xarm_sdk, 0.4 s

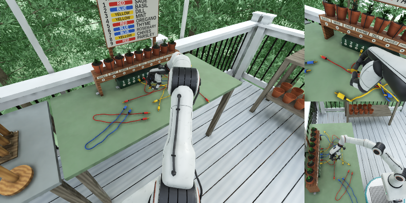R 707 -330 65, -7 37 -93, 100 4 -6, 0, tips 24 52 155, 27 79 156, 9 64 89, -14 61 80, -31 60 73. Base. Head -33 44. Camera 12 109 721, 60 -39 -70, -54 -84 0
arm.set_servo_cartesian([706.5, -329.5, 64.6, -176.5, -21.7, 91.1])
arm.set_gripper_position(0)
arm.move_thumb(24.3, 51.5, 154.6)
arm.move_index(27.0, 78.6, 156.0)
arm.move_middle(9.3, 64.1, 89.1)
arm.move_ring(-14.2, 61.3, 79.8)
arm.move_little(-31.1, 59.5, 72.6)
base.move(0.0, 0.0, 0.0)
head.move(-32.7, 43.9)

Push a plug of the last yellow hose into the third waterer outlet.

arm.set_servo_cartesian([721.9, -321.4, 138.1, -174.1, -16.2, 66.5])
arm.set_gripper_position(1)
arm.move_thumb(26.5, 69.1, 145.5)
arm.move_index(29.4, 62.4, 146.5)
arm.move_middle(9.3, 64.1, 89.0)
arm.move_ring(-14.4, 61.7, 79.4)
arm.move_little(-30.3, 59.0, 73.4)
base.move(0.1, 0.0, 0.0)
